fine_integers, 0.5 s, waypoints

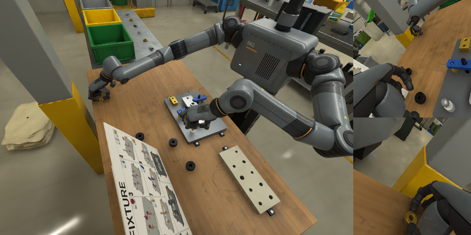R 762 -462 -1, 0 0 -100, 88 -48 0, 9, tips 17 28 107, 25 63 109, 6 44 70, -13 40 62. L 561 38 136, 1 0 -100, -64 77 -1, 24, tips 17 -18 107, 26 -74 109, 6 -44 75, -13 -40 66. Base. Camera 878 261 626, -45 -46 -76, -77 64 7
76160,-46222,-80,27021,16000,51,901,1709,2784,10722,2538,6270,10894,560,4400,6999,-1320,4019,6191,56076,3816,13560,-10591,29482,-60,2418,1668,-1802,10738,2642,-7368,10916,560,-4371,7492,-1313,-4044,6648,0,0,0

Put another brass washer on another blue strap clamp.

74484,-43540,6920,26959,15989,-34,610,1746,2880,10669,2539,5953,10807,560,4400,6703,-1321,4118,5958,56126,3734,13578,-10593,29484,-55,2393,1674,-1794,10737,2648,-7374,10912,560,-4373,7504,-1334,-4040,6575,-6,0,4
